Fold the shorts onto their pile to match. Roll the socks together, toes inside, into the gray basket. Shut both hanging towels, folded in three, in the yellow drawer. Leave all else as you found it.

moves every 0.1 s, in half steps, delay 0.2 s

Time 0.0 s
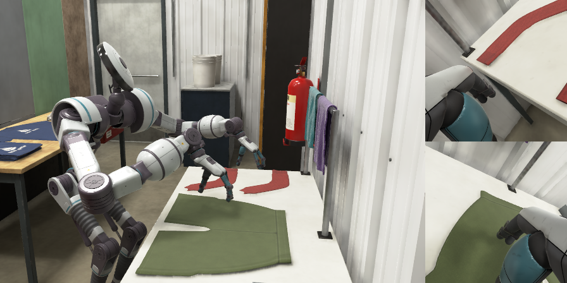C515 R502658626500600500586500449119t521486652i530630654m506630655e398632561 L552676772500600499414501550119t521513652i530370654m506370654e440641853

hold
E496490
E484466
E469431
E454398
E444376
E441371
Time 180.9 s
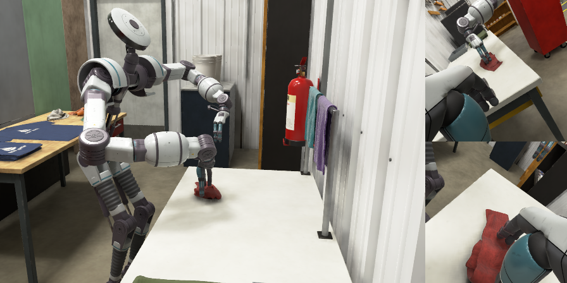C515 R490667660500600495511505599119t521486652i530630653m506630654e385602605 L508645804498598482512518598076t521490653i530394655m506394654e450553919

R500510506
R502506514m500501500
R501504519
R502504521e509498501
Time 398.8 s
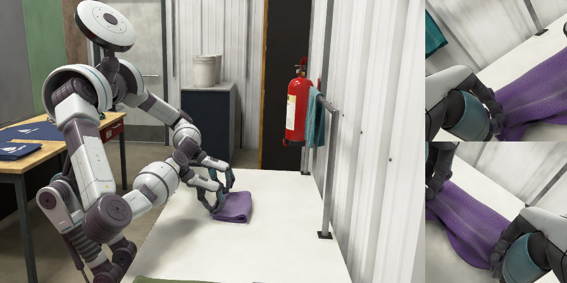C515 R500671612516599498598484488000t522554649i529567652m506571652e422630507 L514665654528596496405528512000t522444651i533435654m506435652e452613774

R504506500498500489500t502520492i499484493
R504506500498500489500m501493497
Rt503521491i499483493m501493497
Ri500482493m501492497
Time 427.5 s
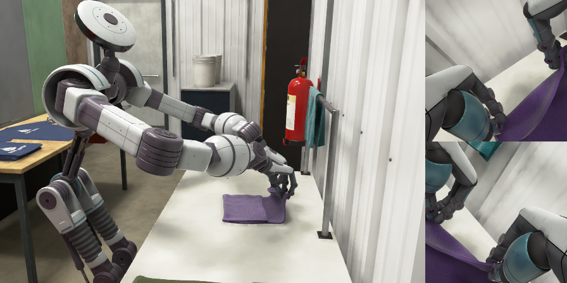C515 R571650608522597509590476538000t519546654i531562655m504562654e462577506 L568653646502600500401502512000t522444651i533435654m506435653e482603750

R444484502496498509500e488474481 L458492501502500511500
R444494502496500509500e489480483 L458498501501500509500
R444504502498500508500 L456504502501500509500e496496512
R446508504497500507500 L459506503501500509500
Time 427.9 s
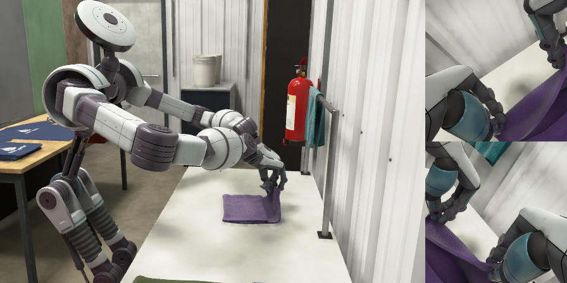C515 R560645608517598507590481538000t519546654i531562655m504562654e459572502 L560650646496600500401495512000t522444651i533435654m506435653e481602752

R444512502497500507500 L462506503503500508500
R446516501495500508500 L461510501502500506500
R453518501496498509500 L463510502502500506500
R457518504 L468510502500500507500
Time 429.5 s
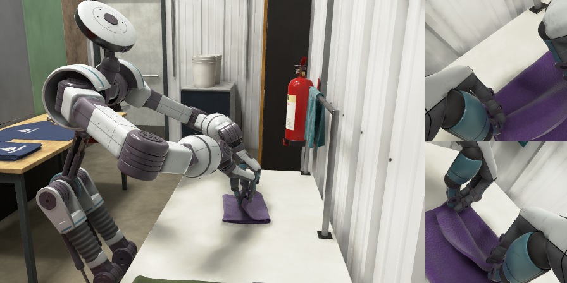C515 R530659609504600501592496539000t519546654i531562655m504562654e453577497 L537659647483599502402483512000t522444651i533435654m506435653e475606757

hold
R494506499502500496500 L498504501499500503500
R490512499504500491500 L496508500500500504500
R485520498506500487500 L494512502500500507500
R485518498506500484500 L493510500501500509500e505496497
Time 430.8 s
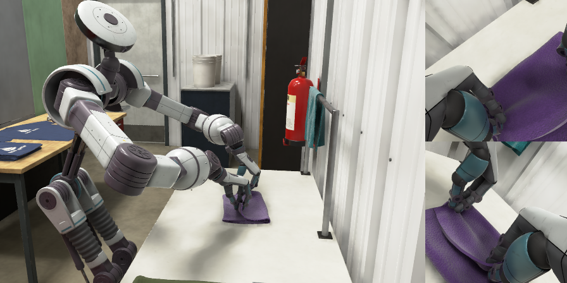C515 R527664609516598507591483538000t519546654i531562655m504562655e445586494 L535662648476597503404476512000t522444651i533435654m506435653e476606757

R496502498499500503500t505525492i498487495m502495497 L493500500500500493500t501490496i496508496m501502499
R495500496497502507500t503508497i499504500m501503499 L491500501t500507501i498497500m500494501
R495498496496504512500t502506499i499502500m501502500e519476507 L494498502t500509503i499497501m500495502
R494500499494504513500t502503499i499506500m500505500 L494498502t499514503i500494501m500491502
R496498498494504513500t503506498i499507500m500502500 L492498503499500503500t499511502
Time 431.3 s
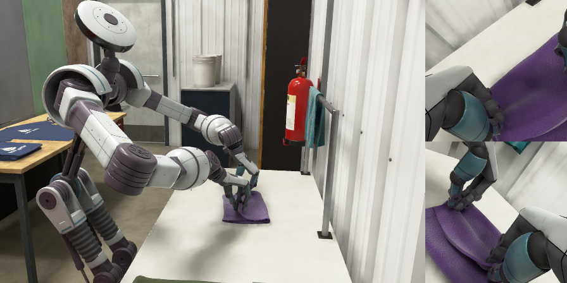C515 R526664609514599506591484538000t519546654i531564655m505564655e445585494 L534663647479598503403479512000t522445651i530432654m506434653e475606757

R492500498495504515500t504503498i499512500m500505500 L489500502t499508501i500492500m500492501
R491498496495506515500t503505499i499506498m500499500 L489498502t500501500i499496500m500497501
R487500499494506513500t502499499i500506497m500502500 L484500501t500501500i499495500m500495500
R485500498494504513500t500496500i500502498m500502500 L481500503501500502500m500498500
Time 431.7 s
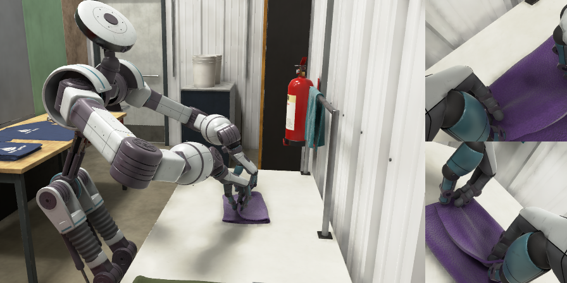C515 R525664608505600502593494536001t521549653i530571656m506569655e449581495 L532662648478598502403478512013t521459654i530426655m506425655e475606758

R480500499495504510500t499491501i500505499m500506500 L475502502t500504499i500494499m500495499
R480498499496506509500t499494501i500500501m500504500 L471500502t500502499i500498499m500498499
R477500501496506509500t499493500i501501501m500506499 L469502503t500504500i500495499m500495499
R478496502498504508500t500492500i501503501m500507500 L467500504t500507501i500493500m500493500
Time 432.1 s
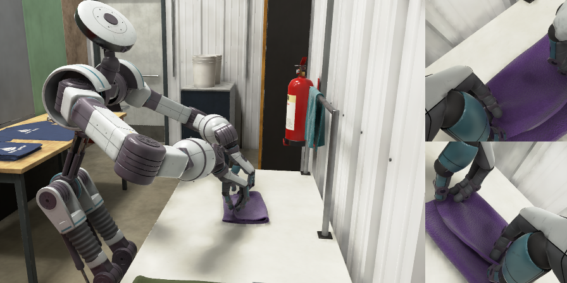C515 R521664607496600499595504532009t522545653i529577653m506572655e451579496 L529662648478597503403478512020t521461653i529420655m506420655e473606759

R478498502497504507500t500490500i500507501m500510500 L467500504t500509501i500489500m500490500
R477498501499504506500t500490500i500509500m500510500 L467500504t500507500m501492500e491496513
R475498502498506504500i500506500 L469498503499500498500i500495500e491494515
R475492502 L469494503497500492500i500499500
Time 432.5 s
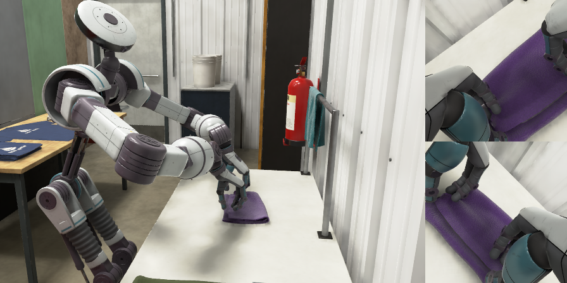C515 R516663607491600497595509529025t521536653i530581654m505581654e451579497 L522662649478597503403478512036t521468654i530411654m506411654e471607762

R475484502501504497500e493494493 L469486503499500487500i500502501m500501500
R478474500502506492500e487492487 L469476503498500482500t501500500i500498501m500499500
R478460500504506488500e482492483 L471462502498500478500i500503500m499504500
R480454499505504485500e478494481 L473456503498500478500i500506500
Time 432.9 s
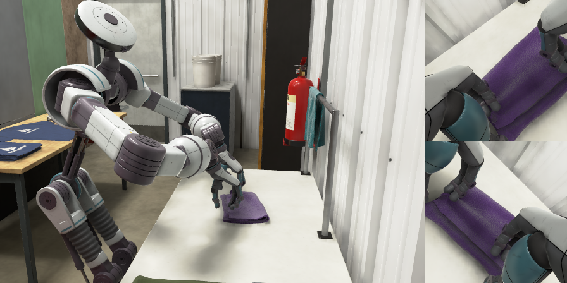C515 R511662608490599497596510526037t521529653i530586654m505587654e450579496 L516661650483599502402483512043t521471653i530407654m506407654e468607765

R488466500502502489500 L485468502499500484500i500505500m500505500
R496486500 L496486500t500498500i500501500m501500500
Lt500493499i500502499m500501500
Lt500500499i500501500
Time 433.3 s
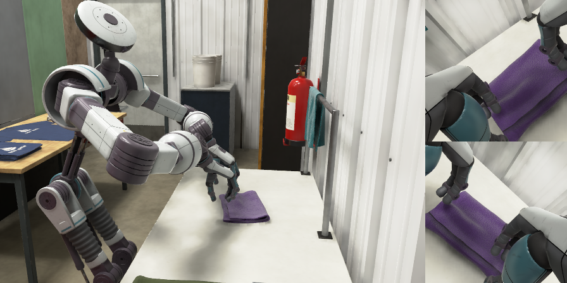C515 R508654608499600500597501523037t521529653i530586654m505587654e447578492 L511653651497600500401497512039t522471653i530412655m506411654e466606769

Lt500497500i500504500m500502500
Lt500504500i500500501 E508498
E532493
Lt500503500i500499500 E566486
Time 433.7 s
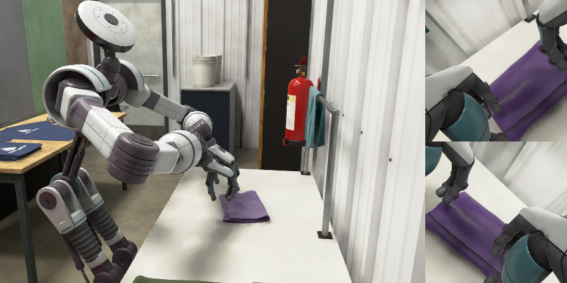C515 R508654608499600500597501523037t521529653i530586654m505587654e447578492 L512654650497600500401497512035t521468653i530414654m506412654e466606768

E596479
E610476
E602478
E574485
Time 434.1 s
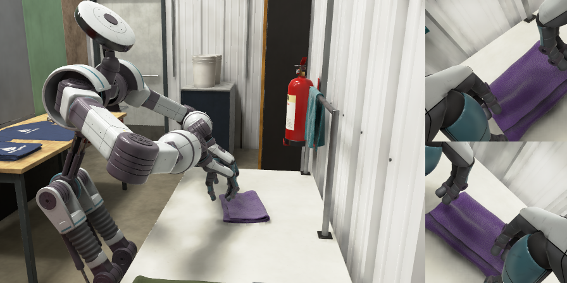C515 R508654608499600500597501523037t521529653i530586654m505587654e447578492 L512654650497600500401497512037t521471653i530413655m506413654e466606768

hold
hold
hold
hold
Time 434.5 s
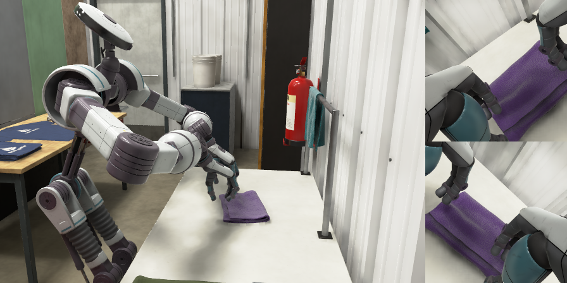C515 R508654608499600500597501523037t521529653i530586654m505587654e447578492 L512654650497600500401497512037t521471653i530413655m506413654e466606768

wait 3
B499501500
B498504500
B497509500
B495513500
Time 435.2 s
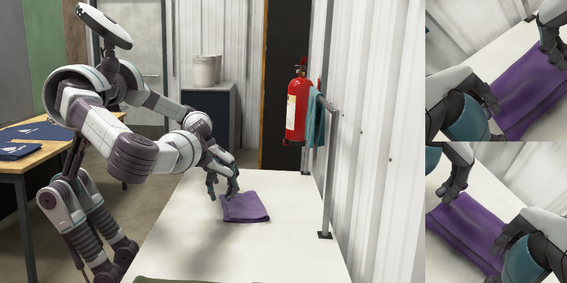C515 R508654608499600500597501523037t521529653i530586654m505587654e447578493 L512654650497600500401497512037t521471653i530413655m506413654e466606768

B493517500
B491521501
B490525501
B489528500
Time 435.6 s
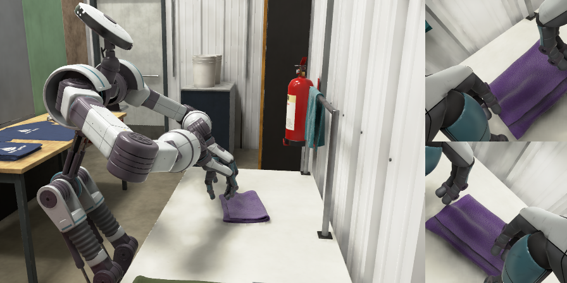C515 R507654613499600500597501523037t521529653i530586654m505587654e445578497 L511654655497600500401497512037t521471653i530413655m506413654e465606773

B488531500
B487533500
B486536501
B485538501
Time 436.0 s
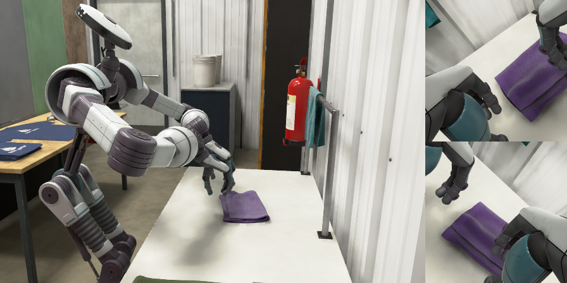C515 R504654623499600500597501523037t521529653i530586654m505587654e443578509 L508654665497600500401497512037t521471653i530413655m506413654e462606785

B484539501
B483540500
B483541500
B483542500
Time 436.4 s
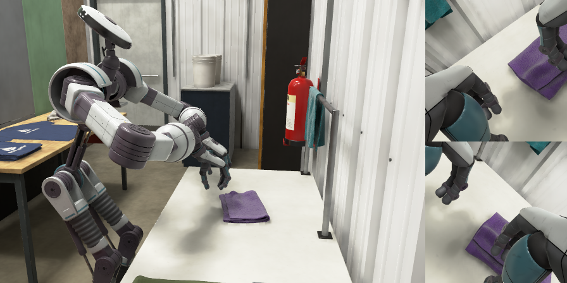C515 R500654641499600500597501523037t521529653i530586654m505587654e439578525 L504654683497600500401497512037t521471653i530413655m506413654e457606801

B484541501
B484541501
B484540501
B484538500
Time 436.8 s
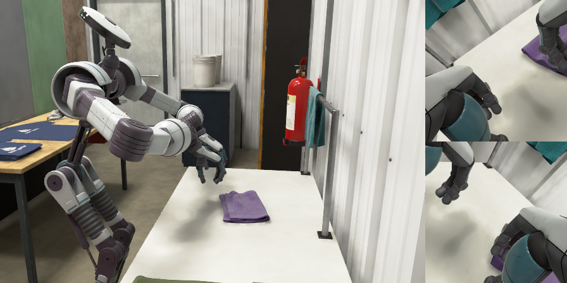C515 R496654658499600500597501523037t521529653i530586654m505587654e435578542 L499653701497600500401497512037t521471653i530413655m506413654e453606818

B485536500
B487534500
B488531501
B489528501
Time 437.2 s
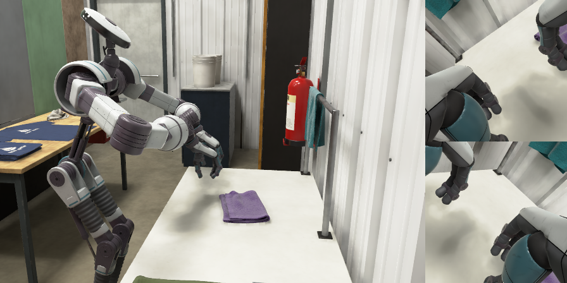C515 R492654675499600500597501523037t521529653i530586654m505587654e431578559 L495654717497600500401497512037t521471653i530413655m506413654e448606835

B490525500
B491521500
B493517500
B494513500
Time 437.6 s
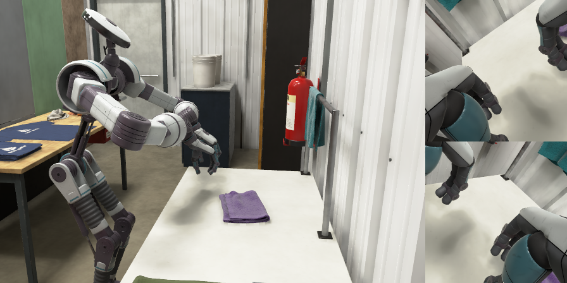C515 R489654687499600500597501523037t521529653i530586654m505587654e428578571 L492654730497600500401497511037t521471653i530413655m506413654e445606847

B496510500
hold
hold
hold
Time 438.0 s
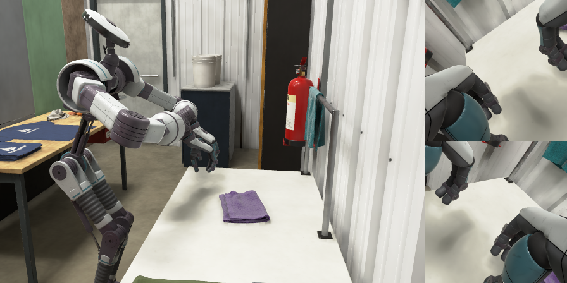C515 R487654693499600500597501523037t521529653i530586654m505587654e427578577 L490654736497600500401497512037t521471653i530413655m506413654e444606853

hold
hold
hold
hold
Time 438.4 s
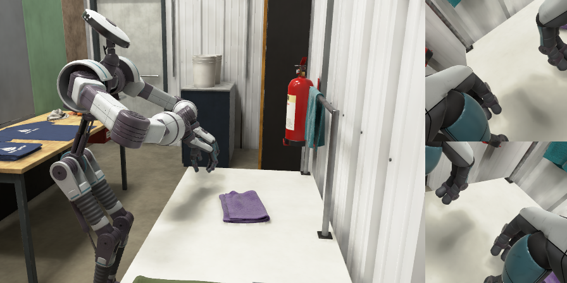C515 R487654693499600500597501523037t521529653i530586654m505587654e427578578 L490654736497600500401497511037t521471653i530413655m506413654e444606854

hold
hold
R512486494500502496500t500502500i500499500m500499500 L514486496500500496500t500499500i500501500m500501500
R526472490500504492500t500503500m501500500 L528472496500500492500i500502500m499500500
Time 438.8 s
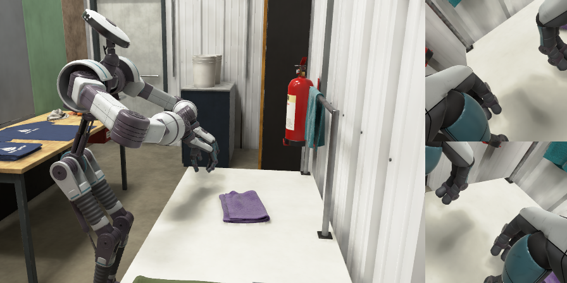C515 R487654694499600500597501523037t521529653i530586654m505587654e427578578 L490654736497600500401497511037t521471653i530413655m506413654e443606854

R534462488502506490500t501506499i500497500m500499500 L538462495498500490500t500494499i500505499m500502499
R536462488502506490500t500499500i500501500m500501500 L538464494498500490500t500501500i500501500m500499500
R538460488500506490500t500498500i500500501m500498500 L540464493498500490500t500497500i500503500m500501500
R540458489500506490500i500501500e504480498 L542460493498500488500t500502501i500498501m500500501
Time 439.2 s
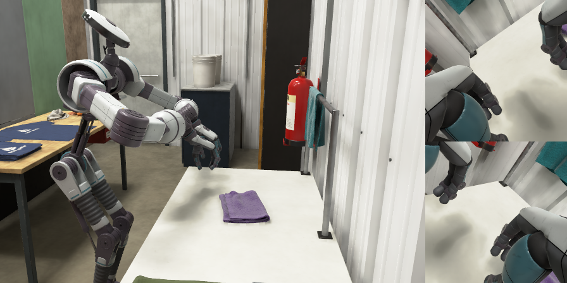C515 R491649692503600500598497521033t522532653i530585654m506587654e426576577 L495649735502600500401502511033t521469653i530416654m506414654e445605853

R542458487502506488500i500499500e502480498 L544458493498500488500t500499500i500500499
R544456485502506488500 L548456493498500488500t500501500i500498500m500501500
R548452485500508486500 L552454491500500486500t500501500e522482490
R552448485500508486500 L556448491498500484500e522478490
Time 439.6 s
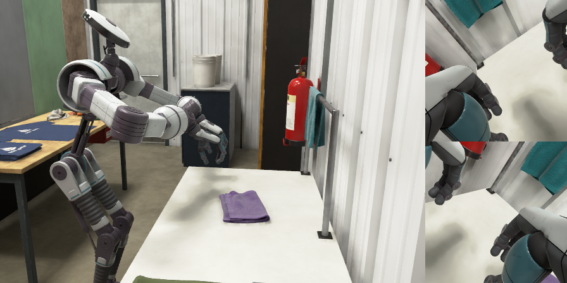C515 R500641690510599501598490517034t521531653i530585655m506585654e426573576 L504641734509600499401509511033t521469653i530416655m506414655e448603851

R554448485502508484500 L558448491498502484500
R558446483502508484500 L560446491498502484500
R562440483502510482500e508484504 L564442489498500482500
R566438483502510482500e512480506 L568440489498500482500
